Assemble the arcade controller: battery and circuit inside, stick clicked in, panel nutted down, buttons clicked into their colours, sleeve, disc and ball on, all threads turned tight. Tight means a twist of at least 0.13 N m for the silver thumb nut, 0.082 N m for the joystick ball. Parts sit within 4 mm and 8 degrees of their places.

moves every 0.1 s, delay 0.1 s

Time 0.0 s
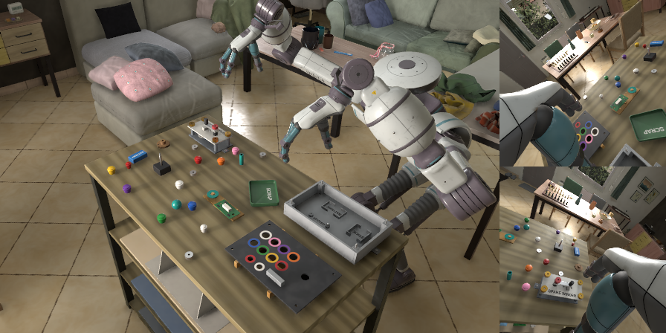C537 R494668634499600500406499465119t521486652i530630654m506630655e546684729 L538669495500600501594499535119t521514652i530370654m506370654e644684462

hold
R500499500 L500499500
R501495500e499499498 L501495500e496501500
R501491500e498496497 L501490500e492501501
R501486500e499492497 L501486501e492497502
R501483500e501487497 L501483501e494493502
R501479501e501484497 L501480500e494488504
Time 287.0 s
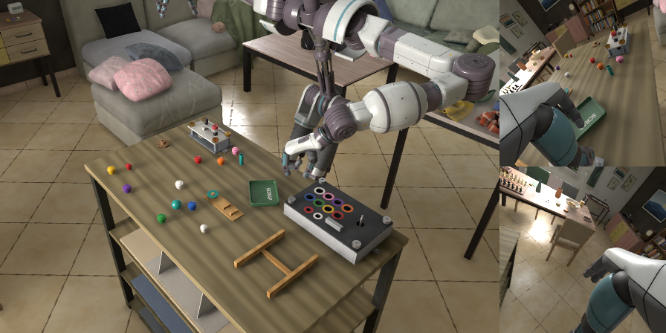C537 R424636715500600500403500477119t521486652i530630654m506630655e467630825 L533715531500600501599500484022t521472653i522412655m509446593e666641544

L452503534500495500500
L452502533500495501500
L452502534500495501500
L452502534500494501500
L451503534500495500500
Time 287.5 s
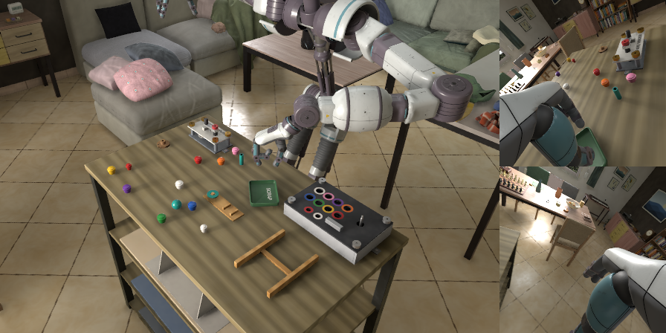C537 R424636715500600500403500477119t521486652i530630654m506630655e467630825 L512716546500600501600500492022t521472653i522412655m509446593e651652537

L451504534499495500500
L451505533499495500500e446529491
L452506534500495501500e446527494
L453508533500496501500e445527497
L456513531500496500500e447528501
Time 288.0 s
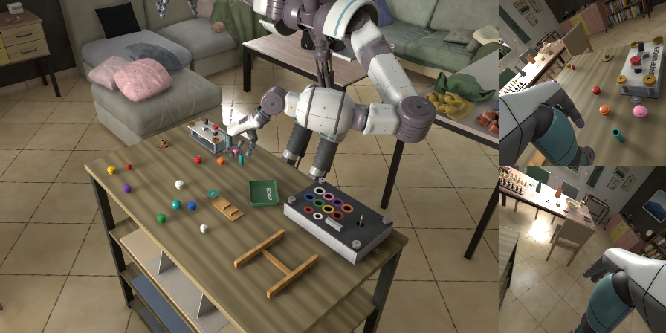C537 R424636715500600500403500477119t521486652i530630654m506630655e467630825 L488718564500600501600500501022t521472653i522412655m509446593e625667532

L461515527499497500500
L473518519499498501500
L486520511500499501500
L496513503
hold
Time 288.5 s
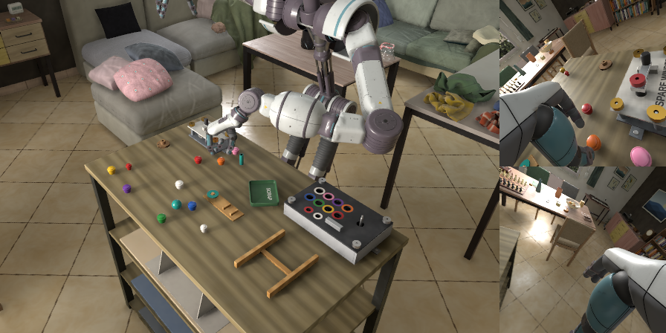C537 R423636715500600500403500477119t521486652i530630654m506630655e467630825 L471727576500600501600500506022t521472653i522412655m509446593e605680534

hold
hold
hold
L500501500
L500503500
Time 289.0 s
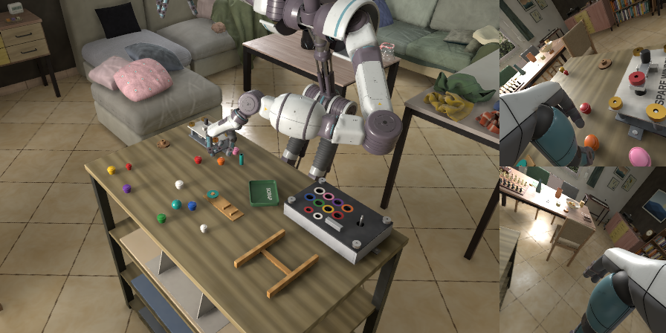C537 R424636715500600500403500477119t521486652i530630654m506630655e467630825 L471727576499600501600501506022t521472653i522412655m509446593e605680535

L501506500499500500500
L501507500
L500506501
L499505500
L500506500
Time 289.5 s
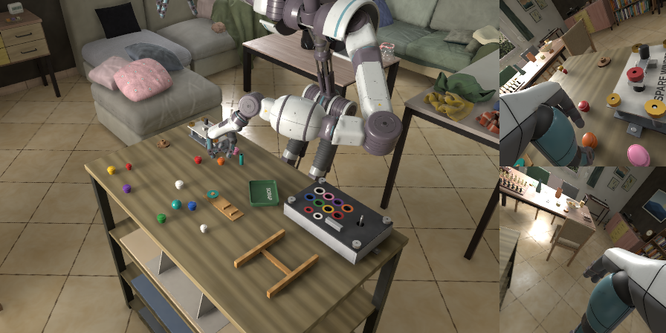C537 R424636715500600500403500477119t521486652i530630654m506630655e467630825 L471730576499600500600501506022t521472653i522412655m509446593e605681535

L500507500
L501507500
L500506500
L500506500
L500505500
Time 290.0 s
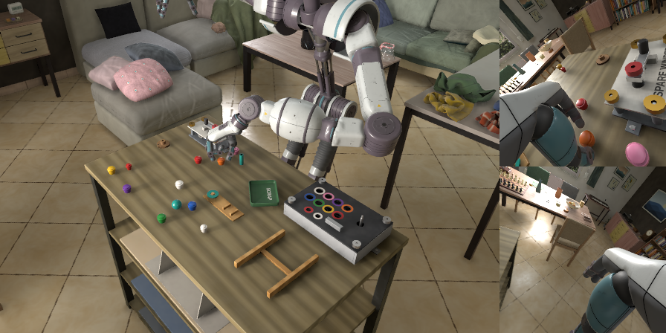C537 R424636715500600500403500477119t521486652i530630654m506630655e467630825 L471733576499600500600501506022t521472653i522412655m509446593e606682536

hold
L500500500
hold
hold
L500500500501500499500t500498500i500502500
L500499500t500495500i500504500
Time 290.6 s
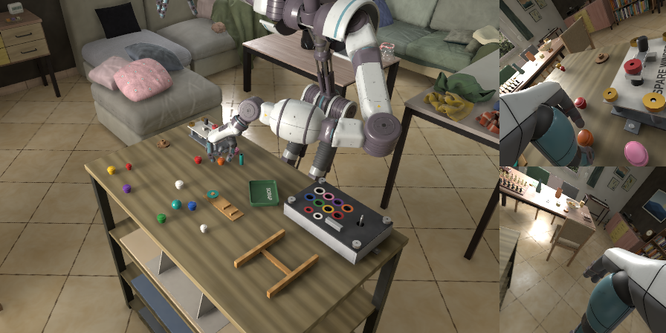C537 R424636715500600500403500477119t521486652i530630654m506630655e467630825 L471734576499600500600501506022t521472653i522412655m509446593e606683536

Li500504500
L500500500t500496500i500505500
Lt500497500i500505500
Lt500497500i501505500
Lt500497500i501505500
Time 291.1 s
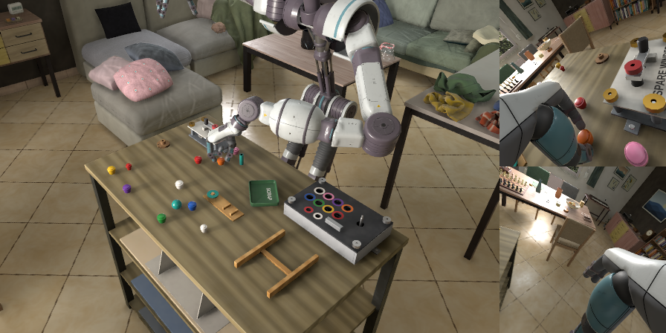C537 R424636715500600500403500477119t521486652i530630654m506630655e467630825 L471734576500600501600500506013t521466653i523418655m509446593e605683536

Lt500499500i500502500
Lt500496499i500505499m500500498
L500495500t501492498i501509497m500501496
L501486499t501491498i502510497
L507475495500499500500t501489497i502511497m500500496
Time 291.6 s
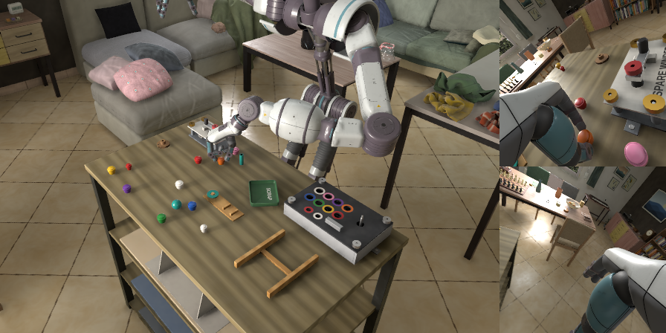C537 R424636715500600500403500477119t521486652i530630654m506630655e467630825 L471733576500600501600500506011t521465653i523421655m509446590e605682536

L517469488i501509498m500500496e517478492
L529470480500499500500m500500496
L538475472500499500500t501490498i501510498m500500496
L544483469
L546487467500498500500m500500496
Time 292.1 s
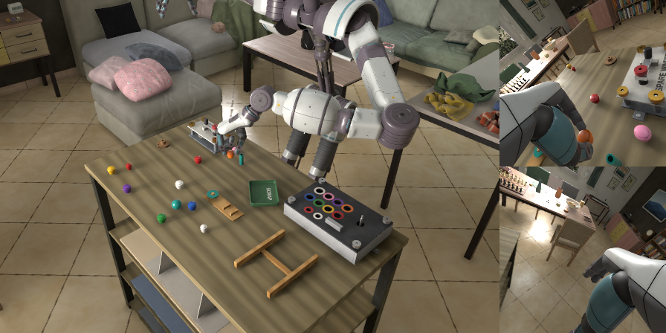C537 R424636715500600500403500477119t521486652i530630654m506630655e467630825 L486718565500600500600500507011t522465653i523421655m509446583e622670532

L546492466
L546494466500498499500
L546495466m500499498
L546496467501498499500
L546496466501498500500
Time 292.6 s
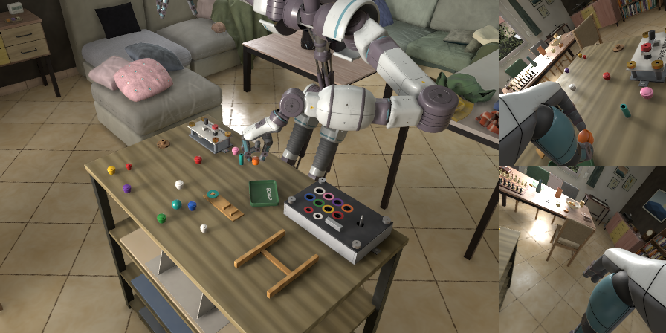C537 R424636715500600500403500477119t521486652i530630654m506630655e467630825 L506715550500600500599500510011t522465653i523421655m509446580e643658535

L546497466500498500500m500499499
L546497466500498500500
L546496467500498499500
L546496467
L546496466500498499500
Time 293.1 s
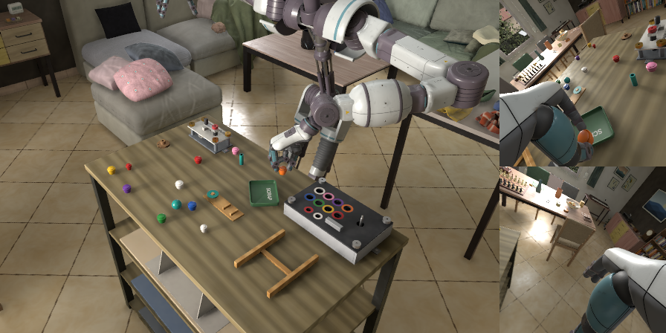C537 R424636715500600500403500477119t521486652i530630654m506630655e467630825 L531713531500600500599500514012t522465653i523421655m509445579e669638545

L546497466
L546497466500498500500
L546497466500498500500e523477520
L546498466e520480519
L546498466500498500500e516481517
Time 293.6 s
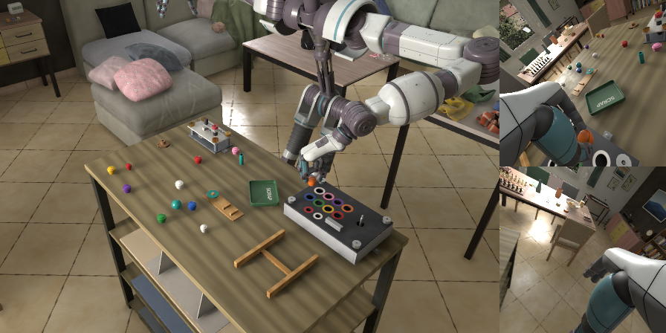C537 R424636715500600500403500477119t521486652i530630654m506630655e467630825 L554712513500600500599500517012t522465653i523421655m509445579e681624555

L547502467e513482515
L544503467e512489513
L541509470500499499500
L531513476
L519518486
